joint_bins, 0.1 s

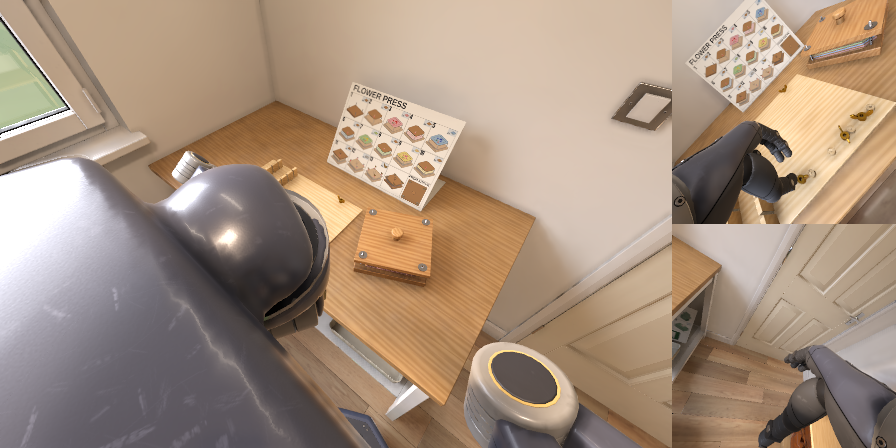R joints -46 68 81 126 -41 -98 -67, 420 -256 1054, 0 0 -100, 100 0 0, 96, tips 15 -12 123, 21 106 124, 4 106 125, -13 107 122, -28 104 102. L joints 76 43 32 58 16 -100 -94, 179 674 876, 0 -1 -100, -100 -6 0, 23, tips 15 -28 124, 24 -66 125, 6 -66 125, -10 -40 66, -21 -39 59. Torso joints 649. Base. Head 58 50. Camera 73 68 1506, 34 54 -77, 85 -53 0

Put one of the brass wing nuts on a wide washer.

128 128 128 128 128 128 128 255 128 128 128 128 128 128 128 128 128 128 128 128 128 128 128 130 129 128 126 127 128 126 66 128 128 128 128 128 128 128 128 128 128 128 128 128 128 128 128 128 128 128 128 128
